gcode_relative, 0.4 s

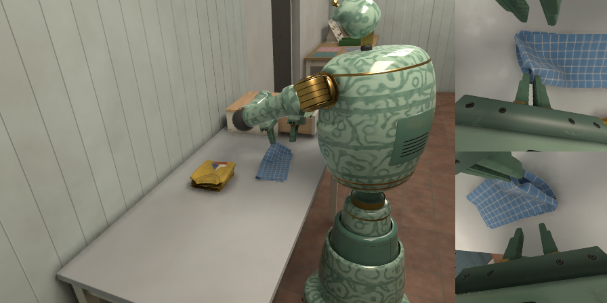R 419 37 879, -15 31 -94, 54 -77 -34, 30. L 491 104 869, -10 -13 -99, -56 83 -5, 9. Base. Camera -762 970 1558, 81 -40 -43, -48 -87 -9

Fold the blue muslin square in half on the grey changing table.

T1 G91 G1 X3.2 Y-5.8 Z2.1 A7.9 B5.5 C0.4 S36.6
T2 G91 G1 X0.0 Y0.0 Z0.0 A0.0 B0.0 C0.0 S4.9
